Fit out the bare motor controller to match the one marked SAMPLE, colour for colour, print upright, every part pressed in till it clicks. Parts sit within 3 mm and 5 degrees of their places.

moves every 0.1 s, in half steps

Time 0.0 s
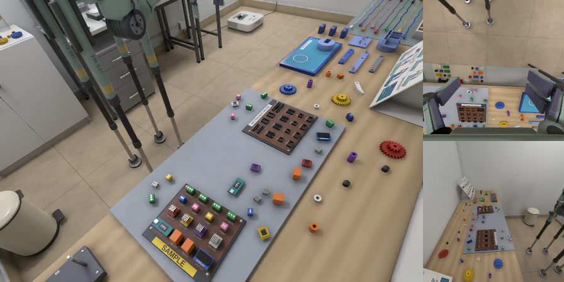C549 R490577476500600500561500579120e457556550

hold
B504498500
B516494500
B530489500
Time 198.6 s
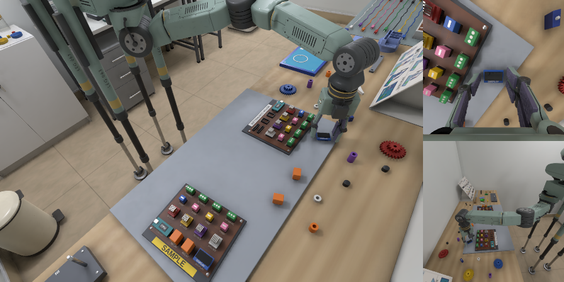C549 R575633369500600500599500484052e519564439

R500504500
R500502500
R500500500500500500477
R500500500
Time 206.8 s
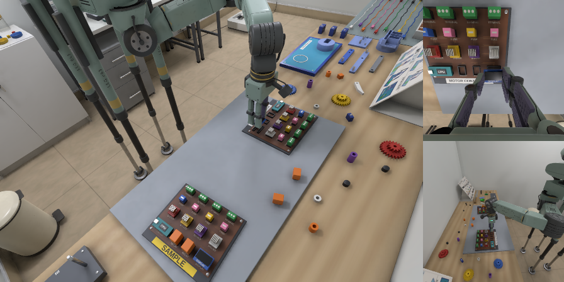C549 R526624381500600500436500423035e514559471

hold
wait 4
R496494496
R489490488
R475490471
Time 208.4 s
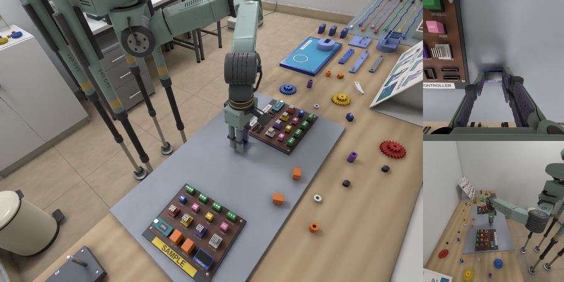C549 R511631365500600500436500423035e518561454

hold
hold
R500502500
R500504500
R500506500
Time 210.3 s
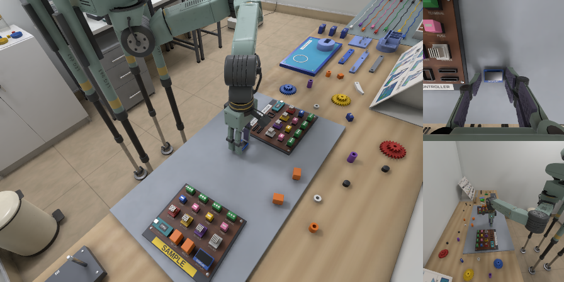C549 R511633365500600500436500423048e518562454

R500492503
R500484503
R499480501
R500478500
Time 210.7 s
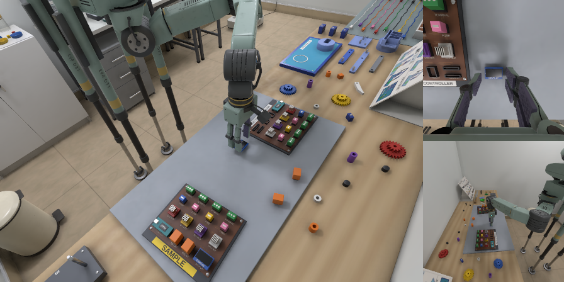C549 R511629365500600500436500423048e518560454

R500478500
R500482500
R500488500
R501494499
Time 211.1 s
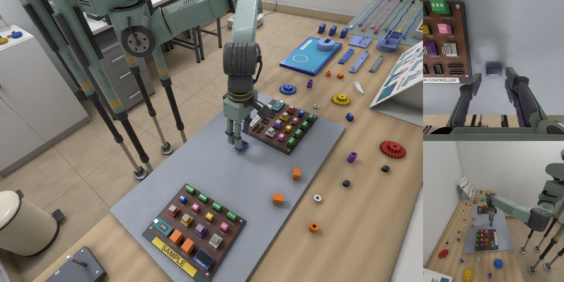C549 R511625365500600500436500423048e517558455

hold
R500500500
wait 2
R501508499
R501516499500502500500
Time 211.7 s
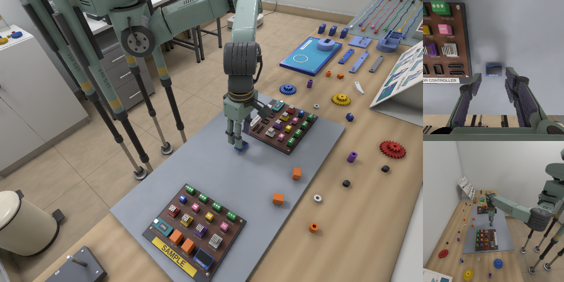C549 R511626365500600500436500423048e517559454

R500522497
R499526499
R499524501
R500520500
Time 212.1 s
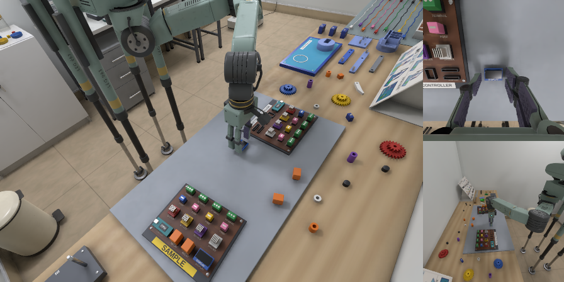C549 R511631365500600500435500424048e518561454

R500514500
R500510500
R500506500
hold
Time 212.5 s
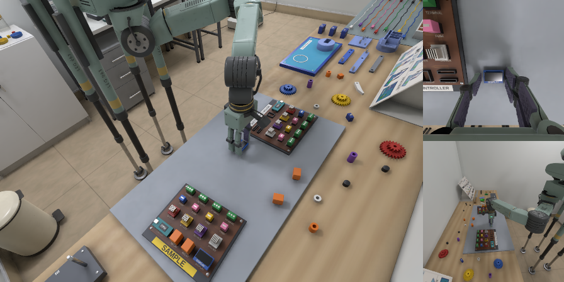C549 R511634365500600500435500424048e518562454

hold
R500500500500500500481
hold
hold
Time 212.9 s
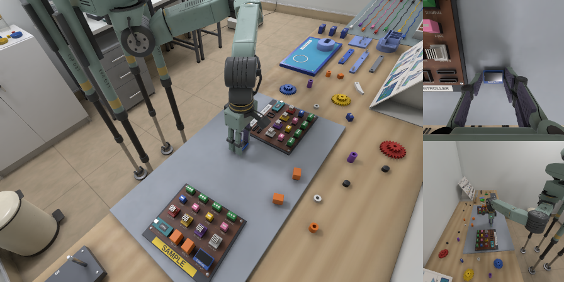C549 R511634365500600500435500424042e518562454

hold
hold
hold
hold
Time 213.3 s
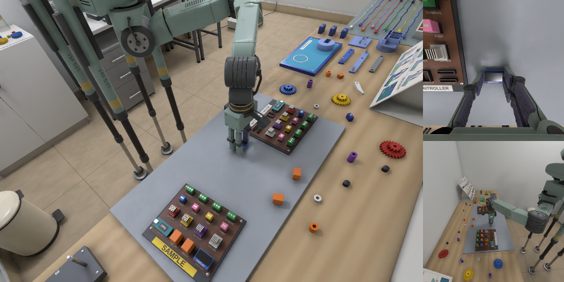C549 R511634365500600500435500424039e518562454

hold
hold
hold
R501488501
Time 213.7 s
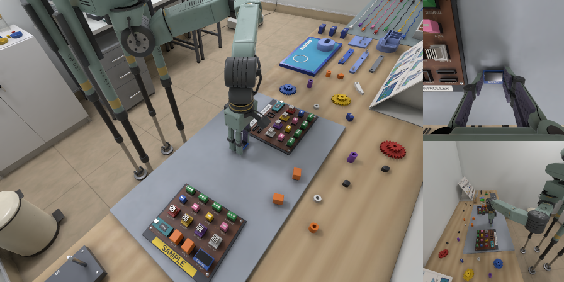C549 R511634365500600500435500424039e518562454

R506474506
R518460519
R533454535
R548458554
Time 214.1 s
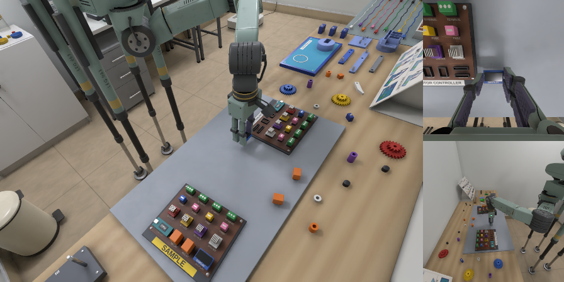C549 R515626369500600500435500424039e517559459

R556468562
R551486556500498500500
R536504540
R519512520
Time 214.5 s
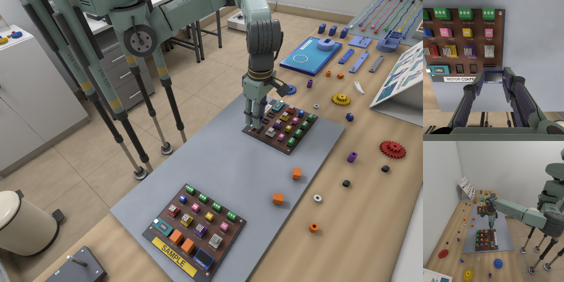C549 R525622380500600499436499423039e514558470

R508512506
R501508501
hold
R500500500
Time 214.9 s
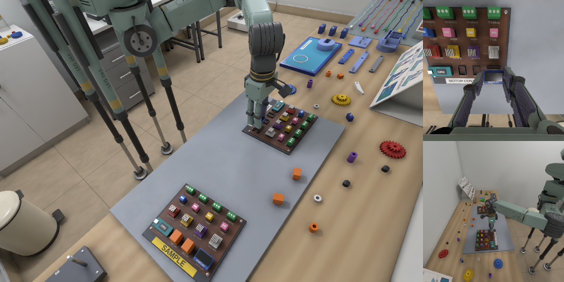C549 R526624381500600500436500423039e514559471

hold
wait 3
R500512500
R500524500
R499524499
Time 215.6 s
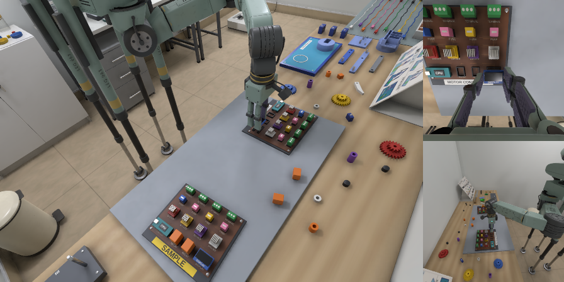C549 R526626381500600500436500423039e514560471

R499520499
R500518500
R500516500
R500514500
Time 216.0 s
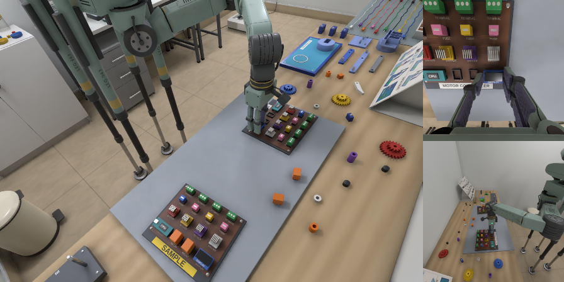C549 R526630381500600500436500423039e515561470

R500518500
R500522500
R500524500
R500520500
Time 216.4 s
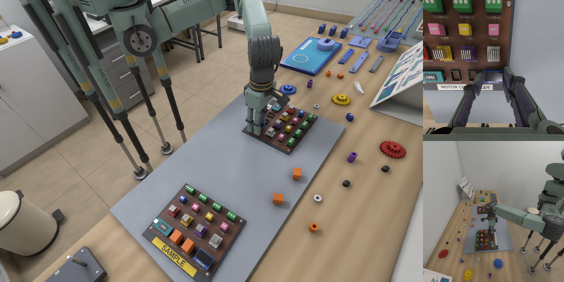C549 R526631381500600500436500423039e515562470

R500518500
R500510500
R500502500
R500500500
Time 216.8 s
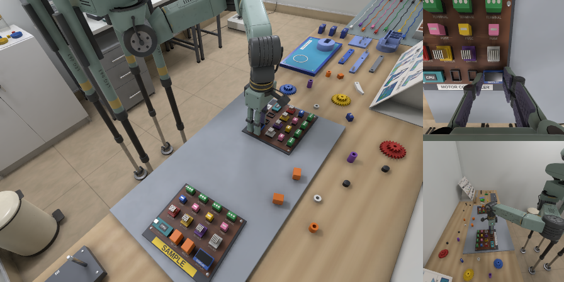C549 R526631381500600500436500423039e515562470

hold
hold
R500500500500500500510
R500500500500500500506
hold
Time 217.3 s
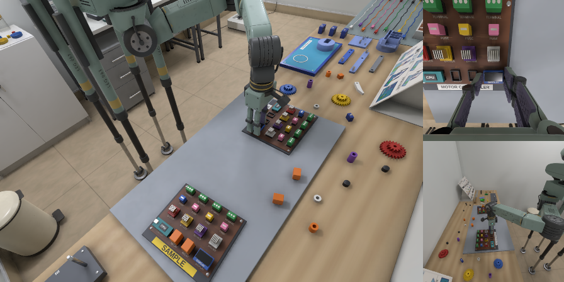C549 R526631381500600500436500423045e515562470

hold
R500494500
R500484500
R500472494500498500486
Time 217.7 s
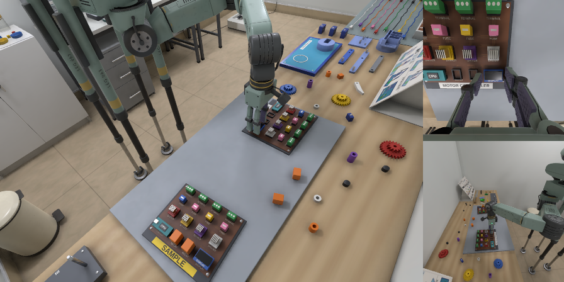C549 R526630381500600500436500423045e515561470

R502464487500496500500
R502468465500494500500
R504480435500488500500e514498437
R506488411500484500500
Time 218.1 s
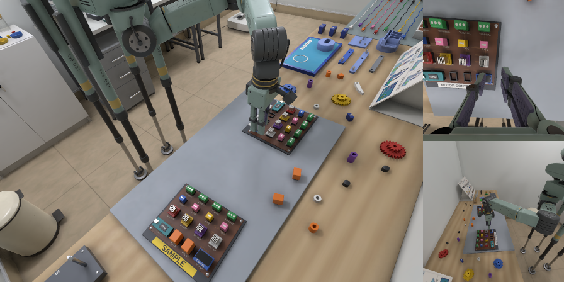C549 R527623373500600500440500420031e516559463

R507496403500482500500
R507500394500480500500
R508502393500480500500
R508500393499480499500
